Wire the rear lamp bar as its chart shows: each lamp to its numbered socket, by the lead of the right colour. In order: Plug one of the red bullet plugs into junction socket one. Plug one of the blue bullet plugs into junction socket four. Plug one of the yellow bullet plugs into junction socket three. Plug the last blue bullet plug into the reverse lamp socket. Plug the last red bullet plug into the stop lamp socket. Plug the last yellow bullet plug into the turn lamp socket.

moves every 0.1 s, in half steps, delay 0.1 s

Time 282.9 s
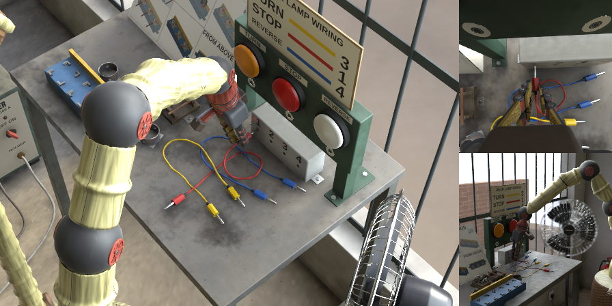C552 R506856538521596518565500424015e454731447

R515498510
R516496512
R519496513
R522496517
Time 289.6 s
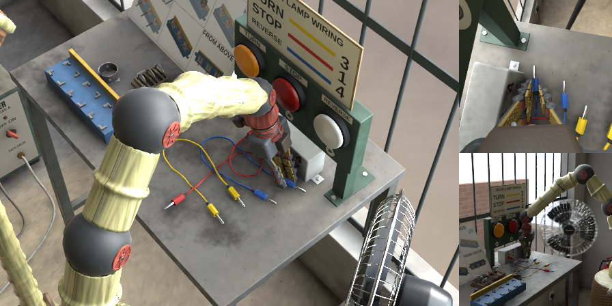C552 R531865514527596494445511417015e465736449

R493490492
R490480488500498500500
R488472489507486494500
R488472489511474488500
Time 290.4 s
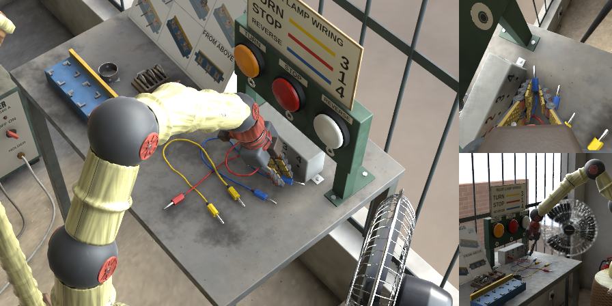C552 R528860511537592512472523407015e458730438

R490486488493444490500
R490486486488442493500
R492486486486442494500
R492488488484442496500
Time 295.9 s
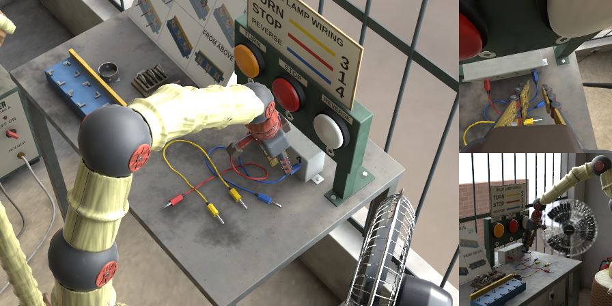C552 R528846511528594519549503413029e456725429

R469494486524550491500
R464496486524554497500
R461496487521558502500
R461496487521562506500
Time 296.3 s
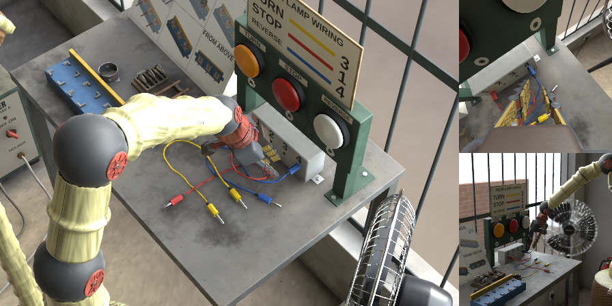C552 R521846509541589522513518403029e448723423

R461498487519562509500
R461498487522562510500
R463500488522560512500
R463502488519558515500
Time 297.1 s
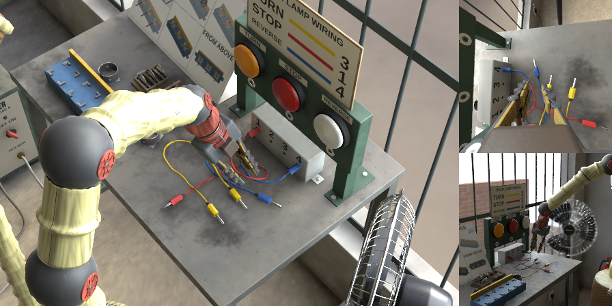C552 R506847505537593506434531432029e443723423

R486508502484532524500
R488510502482532522500
R488514503480530518500
R488522508482528516500
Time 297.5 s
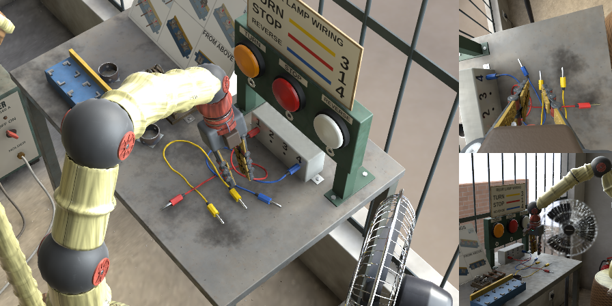C552 R504850506522597490417514445029e449726434

R488530508485524513500
R492528507490514507500
R495518504
R498506501
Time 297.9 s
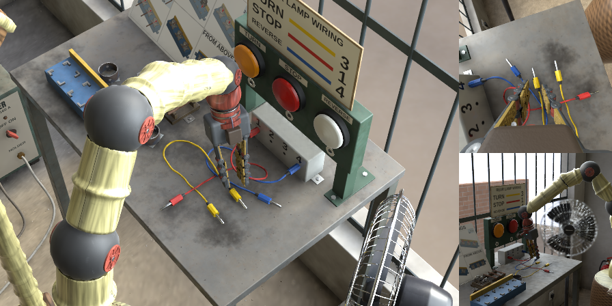C552 R502856508511596476409500459029e455732446

R499500498
hold
hold
Re505494509
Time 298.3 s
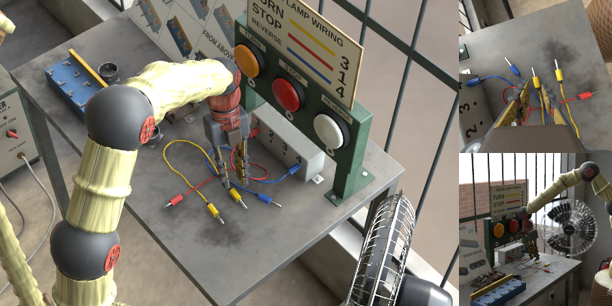C552 R502857509511596476409500459029e455733447

hold
hold
hold
R494500495504494501494
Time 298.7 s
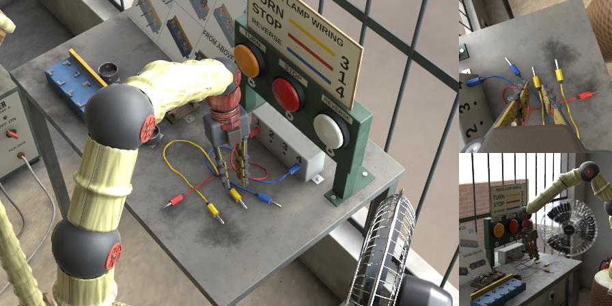C552 R502857509511597476409500459029e456733447

R491506492507488502500
R490512488510480505500
R495516491512476507500
R498520492510480505500
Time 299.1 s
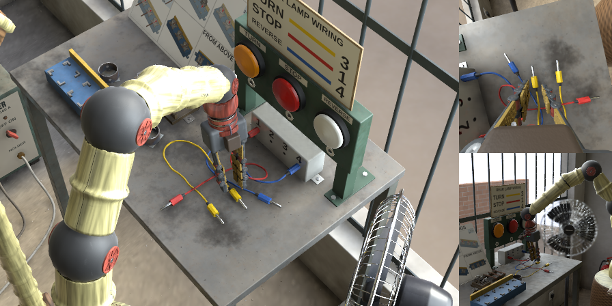C552 R500859507510598482414500449027e455731444

R500520494506486505500
R500516494
R501508496
R501502498502500499500
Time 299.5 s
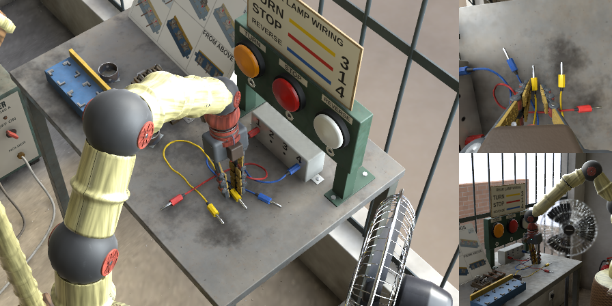C552 R500864507509599486418499442023e455731443

hold
R499498496500500500477
hold
hold
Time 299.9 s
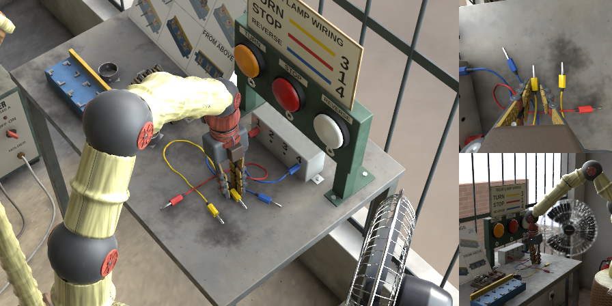C552 R500864507509599487418500442023e455731443

hold
hold
hold
hold
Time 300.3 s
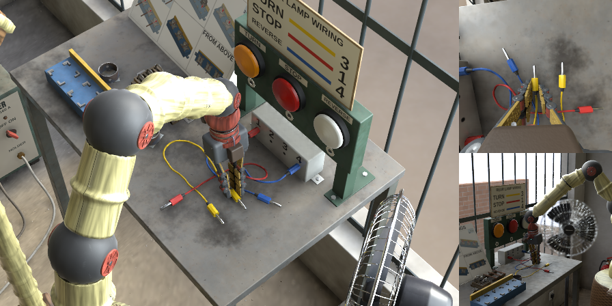C552 R500864507509599487418500442015e455731443

hold
hold
hold
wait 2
R497486488
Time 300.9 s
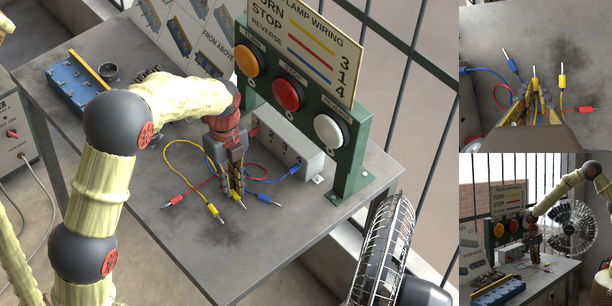C552 R500864507509599487418500442015e455731443

R492476479502498499500
R490464472510488493500
R488462468517478487500
R490464472522470481500
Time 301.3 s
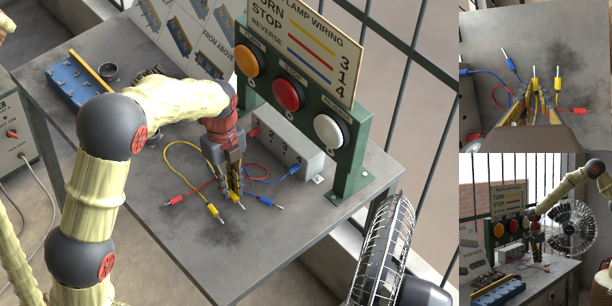C552 R499862504510599488419501441015e452728437

R496472478520468477500
R505478488520468475500
R510480497517468474500
R514480504511462474500
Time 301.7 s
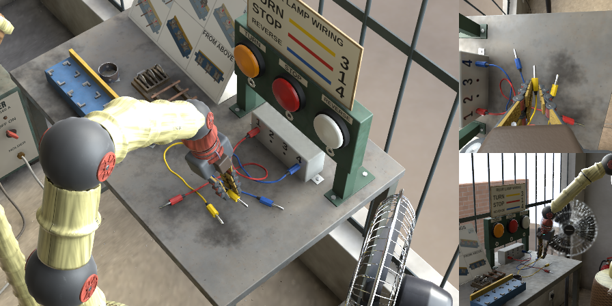C552 R498855499527596510439525425015e443723420

R520480513505454474500
R529484521491446478500
R535488525482440480500
R538490530478436482500
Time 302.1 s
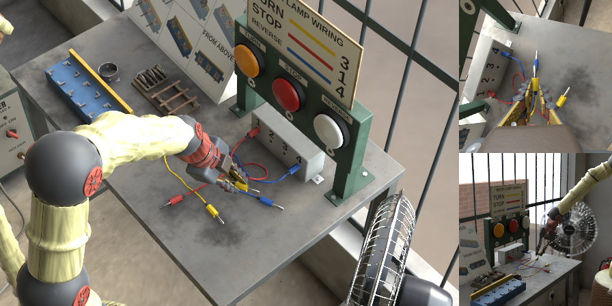C552 R503851502538589524472535411015e440722415

R538492528478436483500
R533494528476438490500
R533494528474440497500
R531498528472444504500
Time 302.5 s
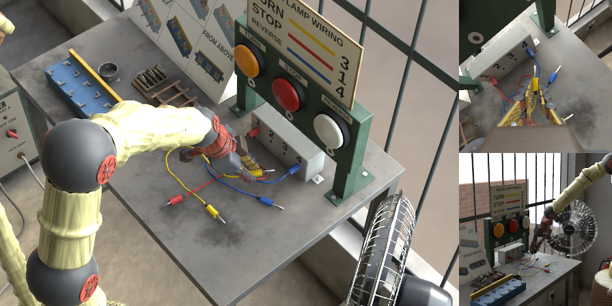C552 R510851508537589526515522404014e445722421

R529502527473450508500
R524512526476454509500
R521520523480458510500
R510522512488474508500
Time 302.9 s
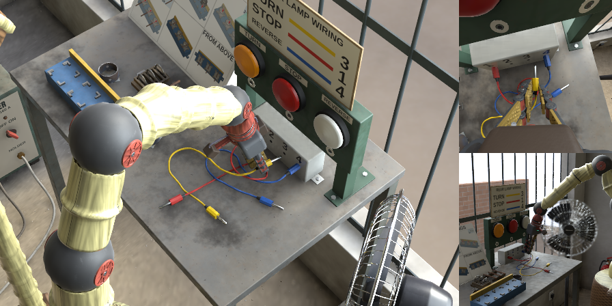C552 R516851514525595519551504414014e454725432

R501518502497490503500
hold
R496500495
hold
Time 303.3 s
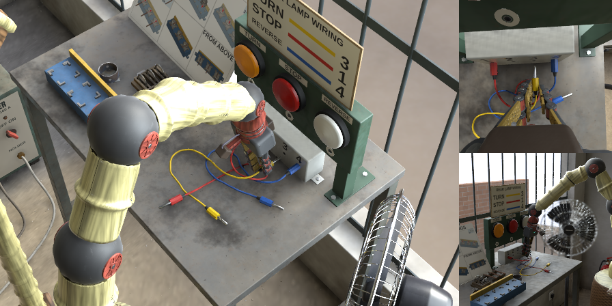C552 R518856517518597515564501423014e458728436

hold
hold
R499496498
R499494498500498500500
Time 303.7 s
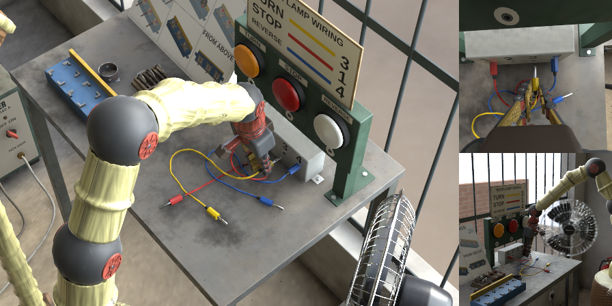C552 R518857517518597515564501423014e458728437

hold
hold
R505496503500498500500
R509494508500496500500
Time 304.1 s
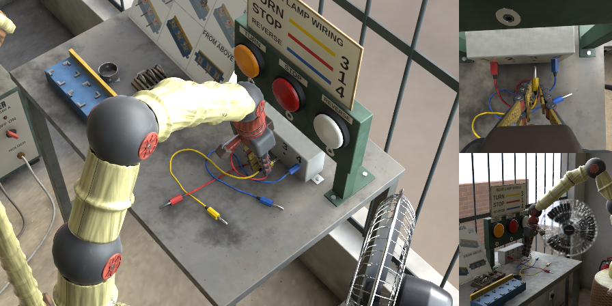C552 R518856517517597515564501424014e458728437

R511494509
R511496507
R512496507
R515494508
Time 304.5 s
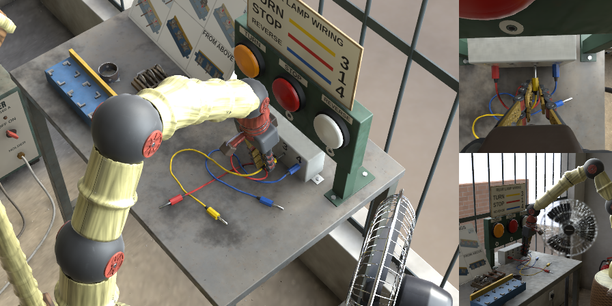C552 R520856519517597515566500425014e459729438

R515496510
R514496511
R517496514
R519496515
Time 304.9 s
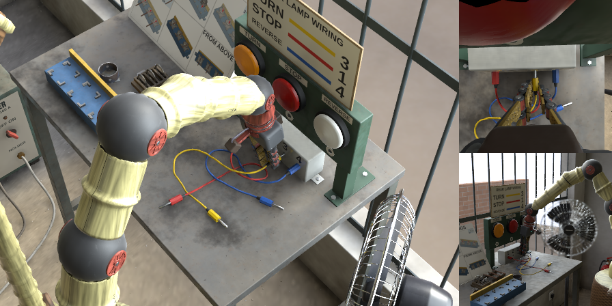C552 R523856521517597515566500425014e461730440

R519496515
R522494518
R517494514
R511494507
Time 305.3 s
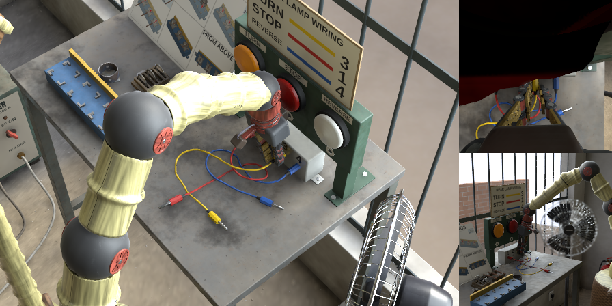C552 R526856523516598514566500425014e464732443

R506494505
R502494501
hold
hold
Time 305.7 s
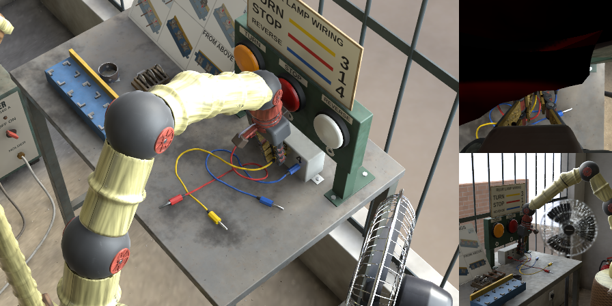C552 R526856524516598514566500425014e464732443

R502494501501500498514
hold
hold
hold
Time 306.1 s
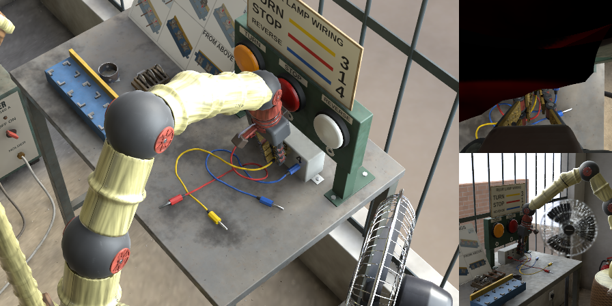C552 R526856524516598514566500425014e464732443

hold
hold
hold
hold
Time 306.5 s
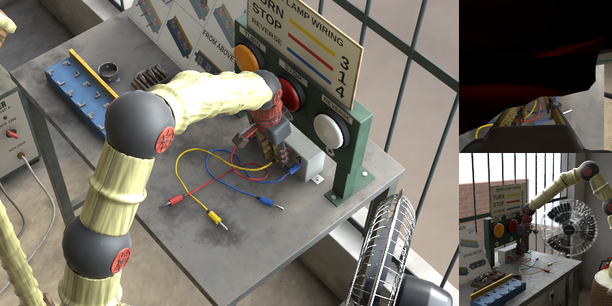C552 R527856524517597515566500425029e463732443

hold
hold
R496484493
R491470490502502499500
R484454482505508496500
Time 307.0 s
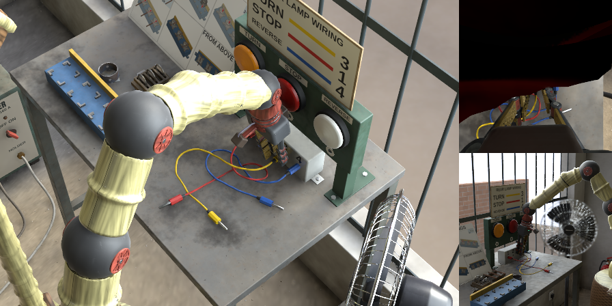C552 R526855524517597515566500425029e463731442

R478450475508516493500
R478460475514524492500
R482478476516530491500
R487492477516532491500
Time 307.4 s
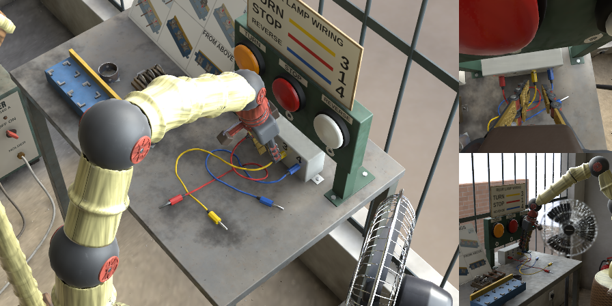C552 R522846519524595520555504416029e455726433

R485496477516532491500
R484498474515534495500
R483498472512536498500
R483500472507538502500
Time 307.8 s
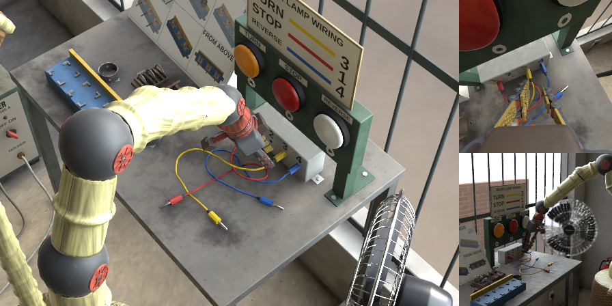C552 R519846515534591524536511407029e449724427

R484500474506538505500
R486500473506538505500
R485502471506538505500
R485502471506538505500e499496502
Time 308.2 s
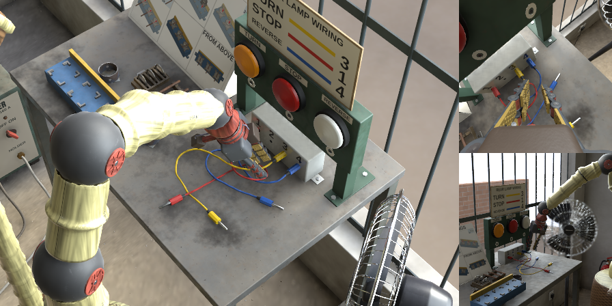C552 R516847509538591518505517402029e447723424

R486500473504538507500e502498506
R487504477497536511500e510502518
R491510478491534513500e517510528
R497512482488532514500e524514539
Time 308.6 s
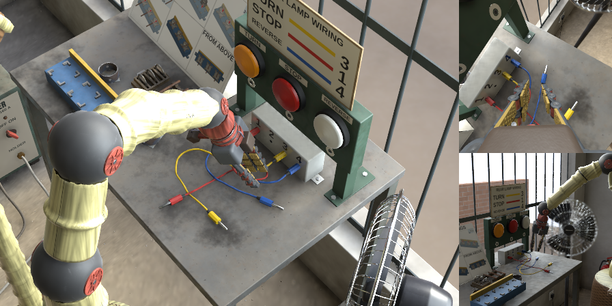C552 R513848504536593508477517404029e446723425

R497516484484530517500e531518547
R503522491484528515500e536522558
R509530495487524512500e539526559
R512528498492514507500e530522545
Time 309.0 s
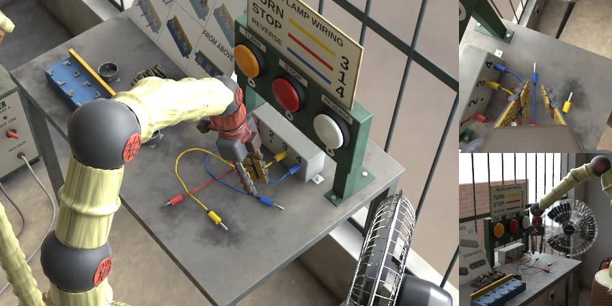C552 R513853502525596491455503411029e452726433

R510518499
R504506499
hold
R499498498
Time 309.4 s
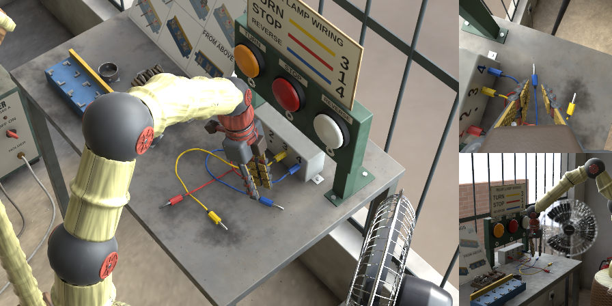C552 R515857502523597487452500412029e456728439

hold
hold
hold
hold
R503508495500500500494
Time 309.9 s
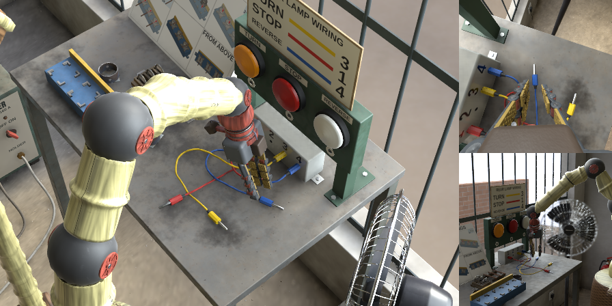C552 R515857502523597488452500412029e456729439

R506520492
R508530491
R508530491
R505522494
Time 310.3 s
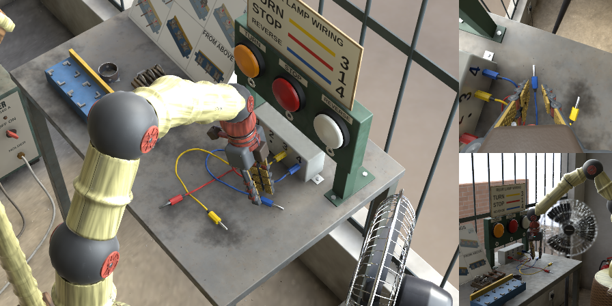C552 R517862502523597487452500412028e458730441

R501512496
hold
R499502496
hold
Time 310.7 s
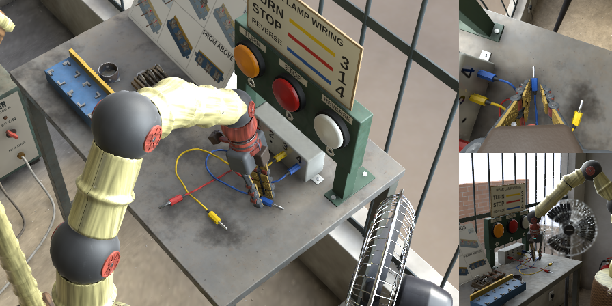C552 R517865501523597488452500412023e459731442

R499502496500500500477
hold
hold
hold
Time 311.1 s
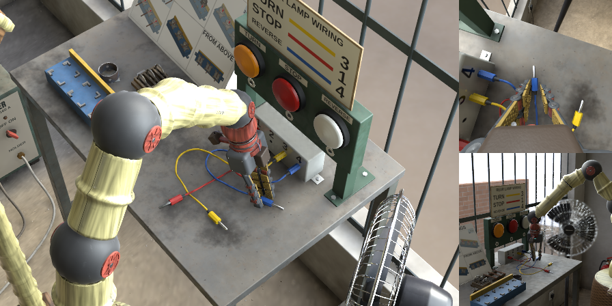C552 R517865501523597488452501412022e459731442

hold
hold
hold
R498500494
